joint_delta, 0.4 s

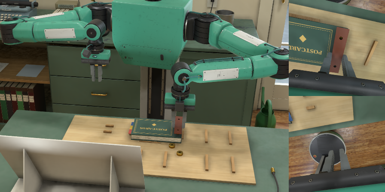R joints 89 43 -80 135 -83 97 82, 381 -142 153, -1 0 -100, 18 -98 0, 15. L joints 85 54 -91 121 84 -87 78, 488 230 62, 1 0 -100, -18 98 0, 27. Torso joints 595. Base. Camera 1910 500 915, -86 -24 -45, -28 96 2

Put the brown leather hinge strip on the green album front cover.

L487499494497485510500473 B500500500
